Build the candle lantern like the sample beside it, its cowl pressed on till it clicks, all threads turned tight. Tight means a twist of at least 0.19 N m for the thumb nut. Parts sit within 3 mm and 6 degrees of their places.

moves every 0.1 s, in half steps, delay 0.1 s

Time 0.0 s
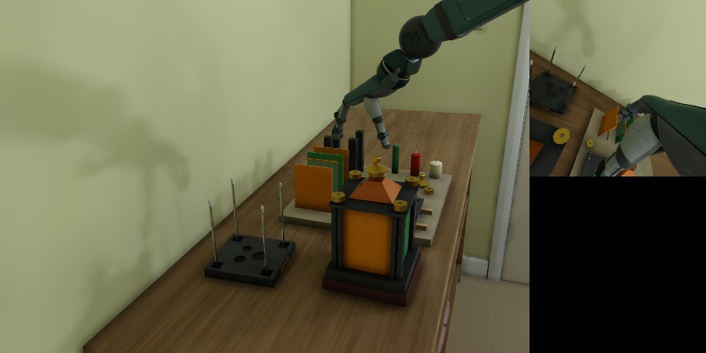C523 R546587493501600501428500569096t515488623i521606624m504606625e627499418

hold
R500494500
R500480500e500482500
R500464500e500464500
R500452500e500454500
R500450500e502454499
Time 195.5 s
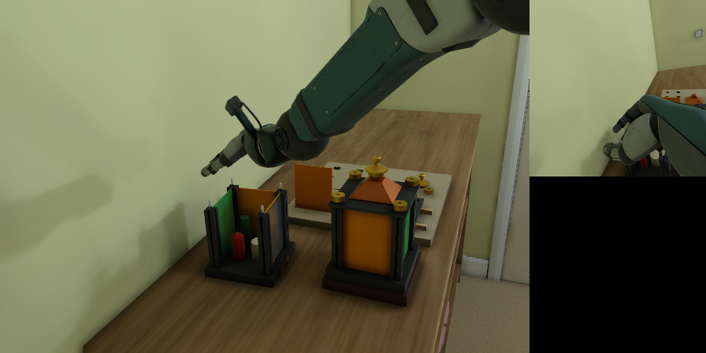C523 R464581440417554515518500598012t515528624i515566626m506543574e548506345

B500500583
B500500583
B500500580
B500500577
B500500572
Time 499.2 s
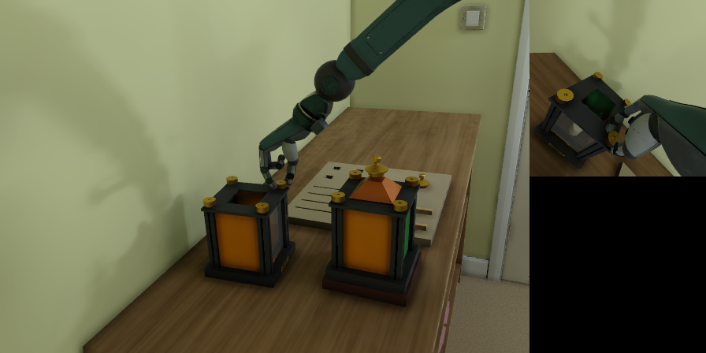C523 R502605482500600499407501536001t503534624i528556625m507544569e598501450

Rt514511498i494489495
Rt514512497i494489495
Rt515513496i494488494
Rt516514495i494488494
Rt516515495
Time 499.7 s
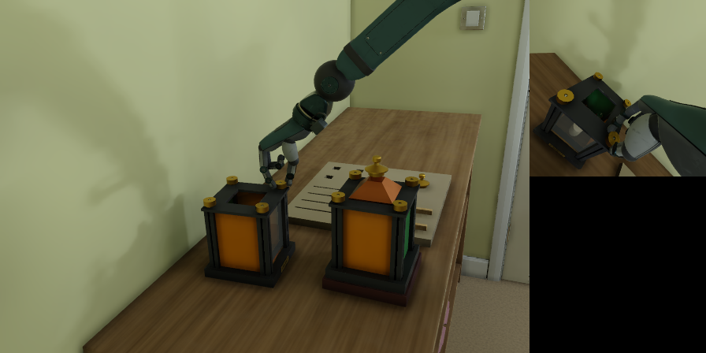C523 R502605482500600500406501535004t505532624i523558625m507544569e598501450

Ri495487494
Rt515517494
R502498503500502500500t511516495i498486495
Rt510509497i499492497
Rt510499500i498502500
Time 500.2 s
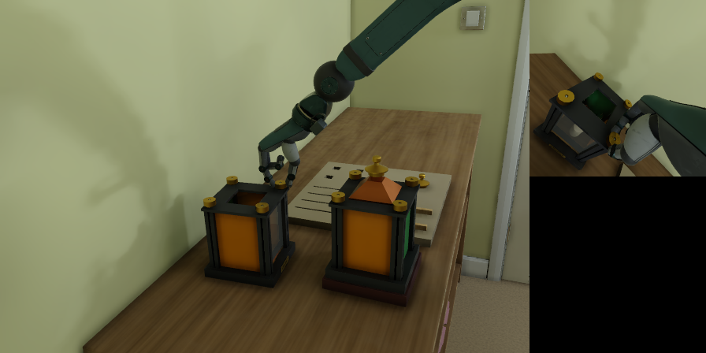C523 R502605481500600499407500535008t507529623i516560625m507544569e598501450

Rt510495500i498506500
hold
hold
Rt500499500i500501500
Ri501501500
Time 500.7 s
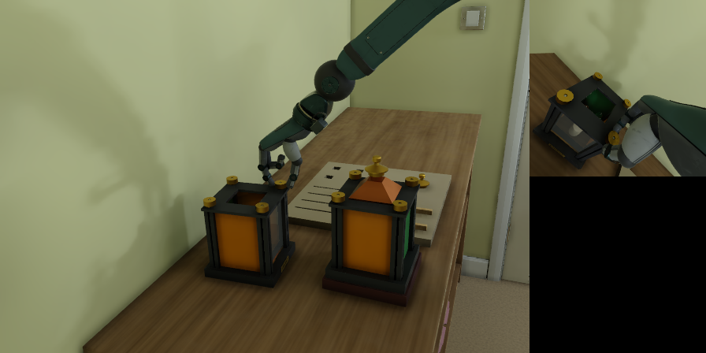C523 R502605482500600499407501536016t516524624i515567625m507544569e598500450

Ri500501500
Rt500501500m500500502
Rt499501501m499500502
Rm499500502
R500494500m499500502
R500484500i500501500m500500502
R500484500m500500502
hold
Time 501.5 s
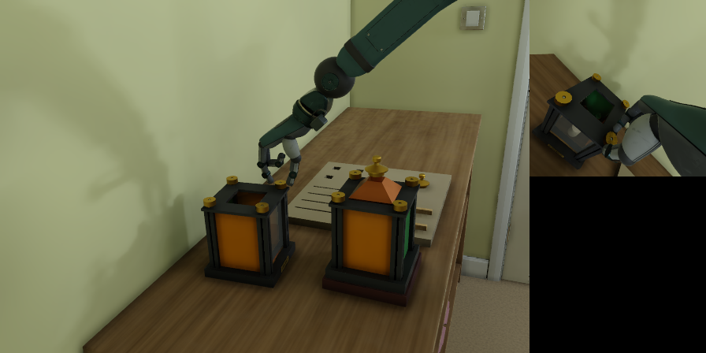C523 R502602482500600499407500536016t515525625i515568625m506544573e599499450

hold
Rm500499501
Rt500498500i500503501m500499502
Rt500489502i501513503m499501516
Rt500478502i504524502m498519539
Rt500472500i504528499m499543547
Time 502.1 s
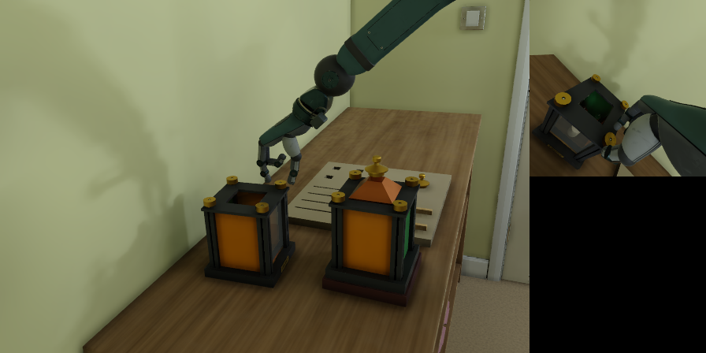C523 R502602482500600499407501536032t515516626i516581628m505545591e599499450

Rt500473497i507521498m500553535
Rt500482496i506515497m502541514
Rm502522502
Rt500496499m501514499
hold
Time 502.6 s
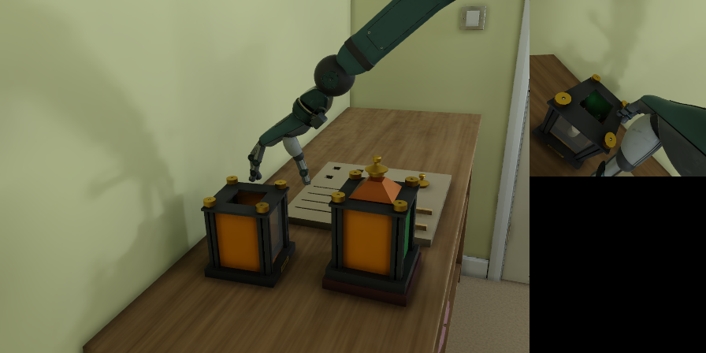C523 R502602482500600499407501536096t515489623i524605624m506601626e599499450

hold
R499482498504494499500t500504501i500498501m500497500
R500468497509488498500t500511501i500489501m500487500
R500474497513482497500t500514501i500489501
R502492496516476495500t500513500i500488500m500488500
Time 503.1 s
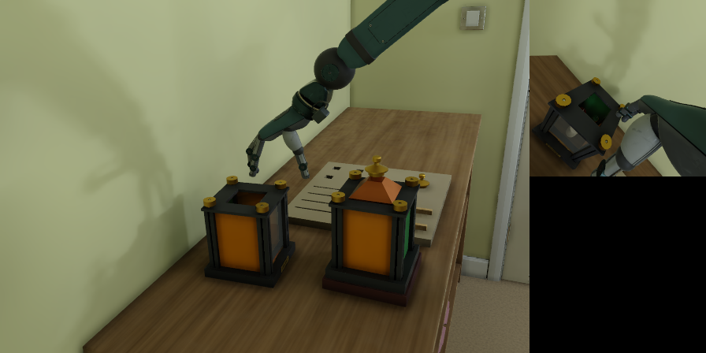C523 R503598482501600505404500528083t515497624i524596626m506596625e600497449

R499502496519474495500t500512500i500490500m500488500
R501504494519472495500t500513500i500489500m500488500
R502504496520474497500t500514500i500489500m500488500
R502506496519476498500t500512500i500489500m500488500
R502504496514480499500t500510500i500488500m500489500
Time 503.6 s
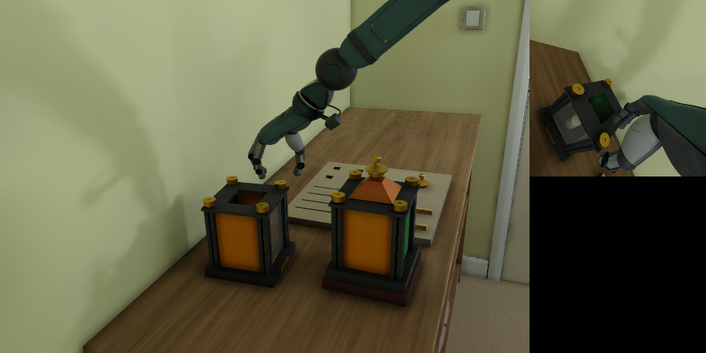C523 R503599482501597523400500505048t515517624i524580626m506578625e600497448

R502502499512486499500t500499500i500499500m500499500
Rt501506499i500496499m500497499
R500502500503498500500t500503500i500496500m500497500
Rt500505499i500494499m500496499
Rt500501500i500497500m500498500
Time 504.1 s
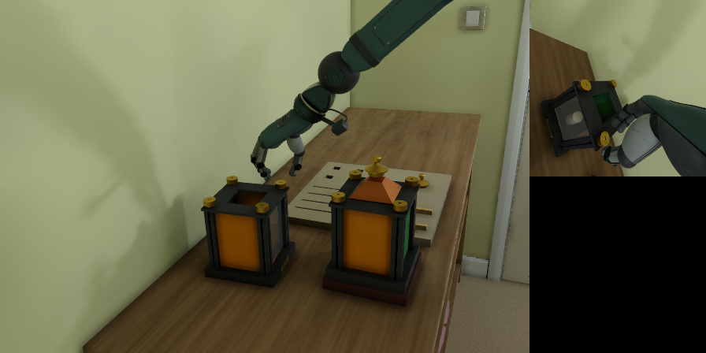C523 R503599482499596528400500498033t515523624i524571625m506571625e600497448

Rt500504500i500498500m500498500
Rt500498501i500501501m500501501
Rt500505500i500497500m500498500
Rt500498500i500501500m500500501
hold
Ri500501500m500501500
hold
R500500500500500500500
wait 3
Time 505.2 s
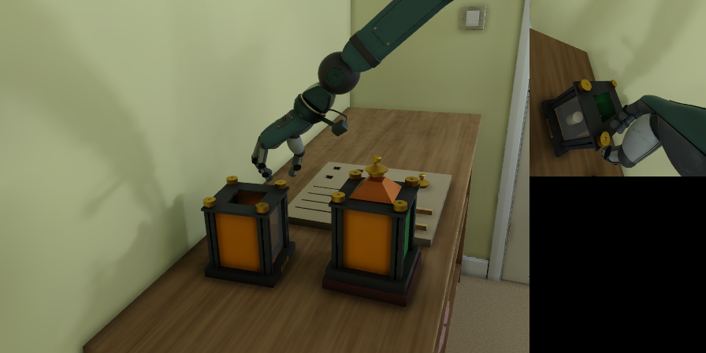C523 R503599482499596528400500498032t515523624i524570625m506571625e600497448

R502512499t500501500m500499500
R502522499
R500526500
R500524500
hold
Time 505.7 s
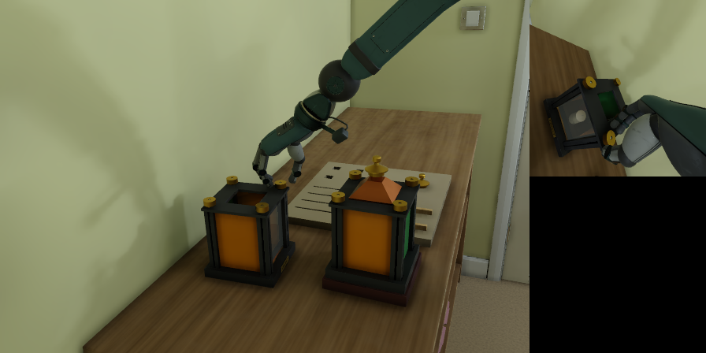C523 R503604481499596528400500498031t515524624i524570625m506570625e598499448

R500504500
Rt500504500i500495500m500495500
hold
Rt500504500i500495500m500495500
Rt500504500i500494500m500495500
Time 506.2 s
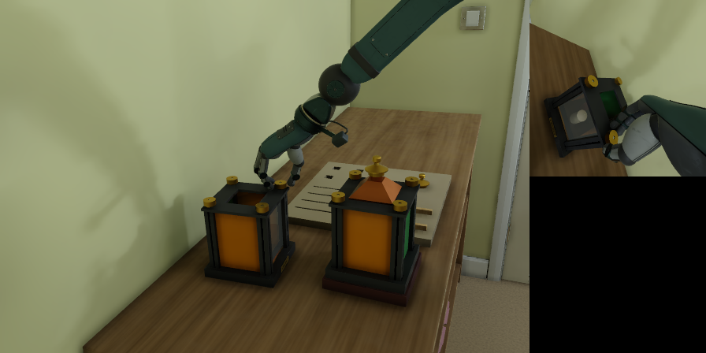C523 R503604481499596528400500498024t516527624i524568626m506565625e598499448

Ri500493499m500495500
R502502499499500498500t500503500i500493499m501500500
Rt500499500i500493499
R503502500t501511497i499494498m500493497
Rt502525491i498489496m499486494
Rt504534485i497484493m498481491
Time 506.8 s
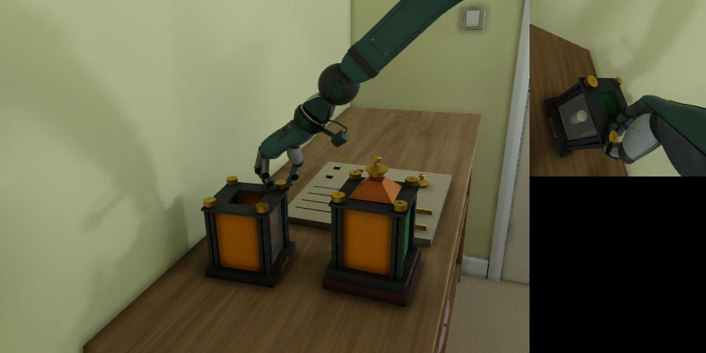C523 R503604481499596528400500498017t515530624i524562625m507563625e598499448

R503502500497502500500i497484494
R501500502490512500500i497483494m499482492
R500500503483522501500
R499500506480526503500
R499500506480528503500
